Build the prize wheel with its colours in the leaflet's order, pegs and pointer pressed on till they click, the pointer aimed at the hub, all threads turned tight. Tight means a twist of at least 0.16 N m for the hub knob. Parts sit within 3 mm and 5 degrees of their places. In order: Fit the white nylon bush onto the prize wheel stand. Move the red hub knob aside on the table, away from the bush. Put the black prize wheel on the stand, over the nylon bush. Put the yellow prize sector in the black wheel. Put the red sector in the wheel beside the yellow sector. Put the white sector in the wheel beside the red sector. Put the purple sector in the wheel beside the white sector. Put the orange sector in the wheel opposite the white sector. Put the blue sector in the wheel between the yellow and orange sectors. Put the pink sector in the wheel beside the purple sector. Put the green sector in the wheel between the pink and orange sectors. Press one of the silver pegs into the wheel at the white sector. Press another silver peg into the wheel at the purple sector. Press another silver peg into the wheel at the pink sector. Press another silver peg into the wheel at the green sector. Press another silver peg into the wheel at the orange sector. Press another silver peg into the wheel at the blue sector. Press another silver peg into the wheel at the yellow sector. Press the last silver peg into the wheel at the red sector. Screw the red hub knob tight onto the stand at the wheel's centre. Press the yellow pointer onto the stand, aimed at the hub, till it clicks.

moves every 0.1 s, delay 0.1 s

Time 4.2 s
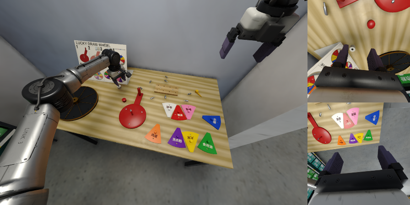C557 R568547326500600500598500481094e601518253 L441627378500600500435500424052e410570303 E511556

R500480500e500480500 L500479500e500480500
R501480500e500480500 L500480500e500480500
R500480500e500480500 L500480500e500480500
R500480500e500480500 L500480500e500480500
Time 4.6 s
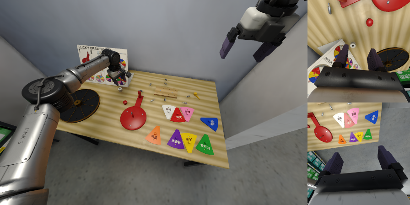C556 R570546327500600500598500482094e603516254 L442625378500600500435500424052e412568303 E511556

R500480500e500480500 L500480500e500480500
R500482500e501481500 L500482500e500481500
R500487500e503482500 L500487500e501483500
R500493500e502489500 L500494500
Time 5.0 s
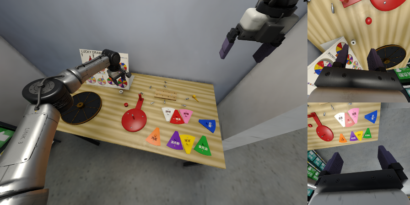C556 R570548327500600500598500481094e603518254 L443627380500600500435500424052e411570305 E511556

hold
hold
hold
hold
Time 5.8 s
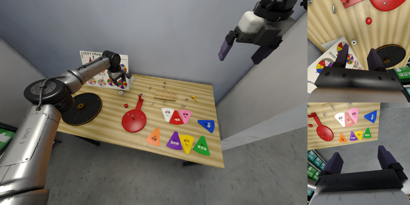C556 R572553326500600500598500480094e605522253 L446632379500600500434500425052e414574306 E511556

B521500447
B524501439
B524502440
B520502449
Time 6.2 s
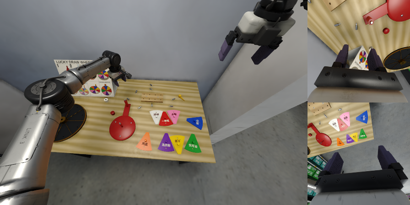C556 R578550329500600500597500477094e608520254 L453630386500600500432500427052e419572312 E511556

B514502463
B507502481
hold
L498500499
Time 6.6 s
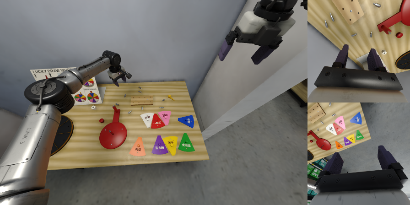C555 R569551328500600500598500481094e602521255 L442631381500600500435500424052e411573306 E511556

hold
hold
hold
hold
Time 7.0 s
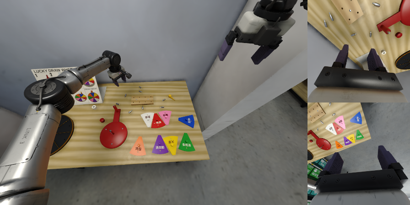C555 R569551328500600500598500481094e602521255 L442630381500600500435500424052e411573307 E511556

hold
L493505497500497500500
L483512494500494500500
L469521489500489500500
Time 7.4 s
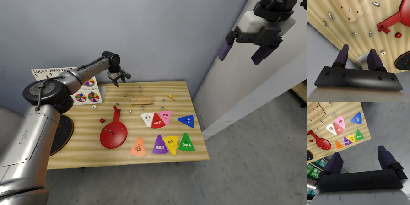C555 R569551328500600500598500481094e602521255 L439633380500600500438500422052e408574305 E511556

L460528485500485500500
L453533482500482500500
L450535481500481500500e464510481
L449535481500481500500
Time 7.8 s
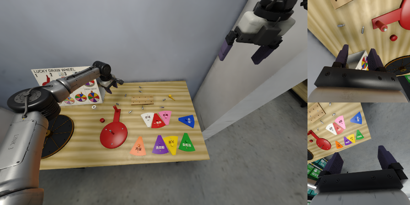C555 R569551328500600500598500481094e602521255 L420646373500600500459500409052e393579299 E511556

L449535481500481500500
L449535481500481500500
L449535481500481500500
L452534482500482500500
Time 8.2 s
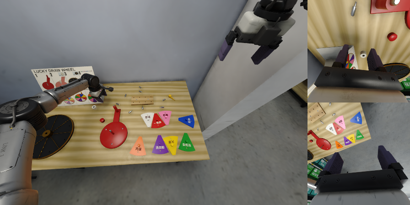C555 R569551328500600500598500481094e602521255 L399661365500600500486500401052e382585291 E511556

L456531484500483500500
L467523488500487500500
L478515491500492500500e495503496
L489507496500496500500e498500498
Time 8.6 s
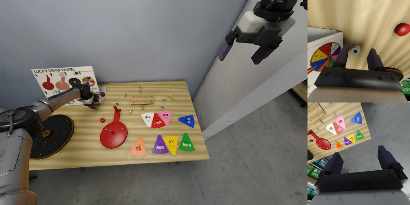C555 R569551328500600500598500481094e602521255 L384672360500600500506500400052e377589287 E511556

hold
hold
hold
hold
hold
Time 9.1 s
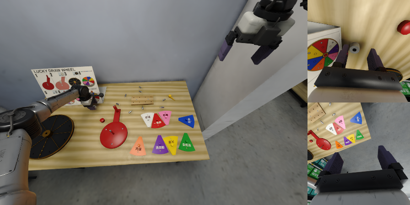C555 R569551328500600500598500481094e602521255 L383672359500600500507500400052e377589286 E511556

hold
L500500500500494500500
L499500501500487500500
L497500501500478500500
L497500502500470500500
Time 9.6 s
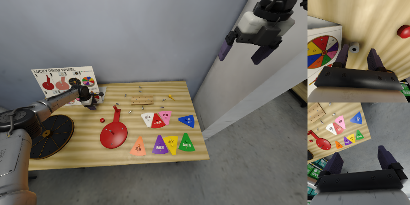C555 R569551328500600500598500481094e602521255 L382672360500600500525500403052e377590287 E511556

L496500502500465500500
L496500502500462500500
L496500502500461500500e502498502
L496500502500461501500e503495503
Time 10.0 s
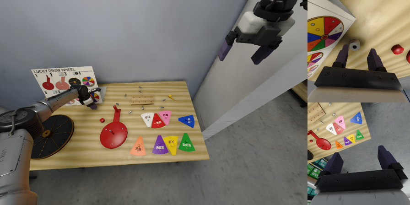C555 R569551328500600500598500481094e602521255 L381672360500600500572500430052e378590287 E511556

L496499502500461501500
L496499502500462500500
L496500501500463500500
L497500501500466500500
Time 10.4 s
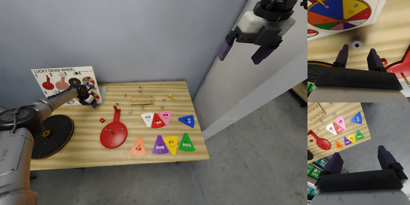C555 R569551328500600500598500481094e602521255 L379672361500600500598500479052e379590288 E511556

L498499502500474500500
L499499502501483500500
L499500501501492500500
hold
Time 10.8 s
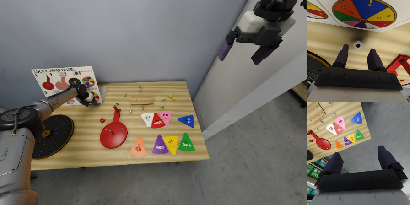C555 R569551328500600500598500481094e602521255 L378672362500600500600500507052e379590288 E511556

hold
L500500500500500500500
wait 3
L500502500
L500506500
L501511500
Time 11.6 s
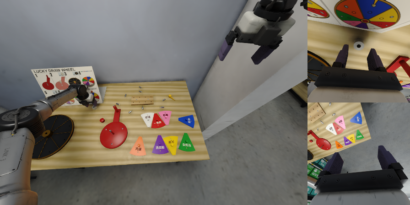C555 R569551328500600500598500481094e602521255 L378673362500600500600500507052e380591288 E511556

L501515500
L500516499
L500516499
L500513500
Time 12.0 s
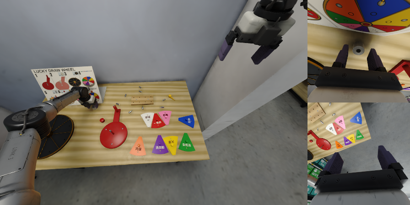C555 R569551328500600500598500481094e602521255 L378679361500600500600500507052e383595289 E511556

L500508500
L500504500
hold
hold
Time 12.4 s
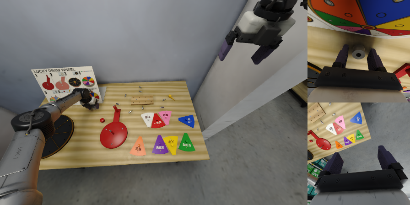C555 R569551328500600500598500481094e602521255 L378682361500600500600500507052e384597289 E511556

L500499500499500500460
L499499500499500500460
L500500501500500500460
hold
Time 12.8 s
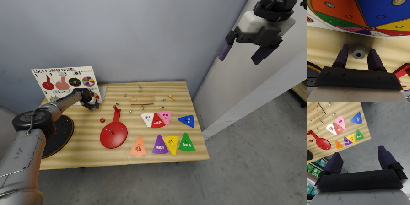C555 R569551328500600500598500481094e602521255 L378681362500600500600500507052e385597290 E511556

hold
L500500500500500500460
L500500500500500500466
hold
